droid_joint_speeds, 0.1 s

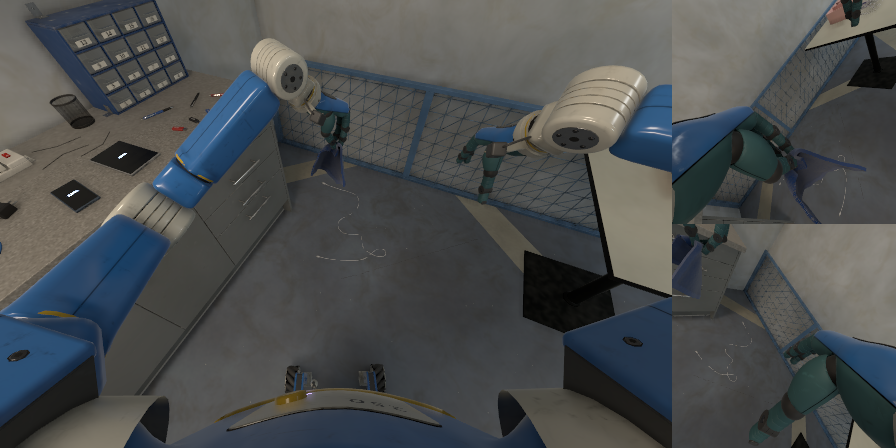R joints 56 96 -51 131 69 -63 59, 505 -289 1121, 0 0 -100, 100 0 0, 96, tips 15 -12 123, 21 106 124, 4 106 125. L joints 59 25 -31 89 53 -81 7, 642 -11 1107, 3 -3 -100, -71 70 -5, 0, tips 16 -42 122, 22 -56 126, 3 -52 124. Torso joints 690. Base. Camera 129 -6 1472, 60 -1 -80, -1 -100 0

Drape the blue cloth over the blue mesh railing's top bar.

[0.01, -0.04, 0.00, -0.02, -0.01, -0.03, 0.00, 0.00, 0.000, 0.000, 0.000, 0.000, 0.000, 0.000, 0.000, 0.000, 0.000, 0.00, 0.00, 0.01, -0.02, 0.01, 0.01, -0.02, 1.00, 0.000, 0.000, 0.000, 0.000, 0.000, 0.000, 0.000, 0.000, 0.000, 0.000, -0.027, -0.202, -0.25]
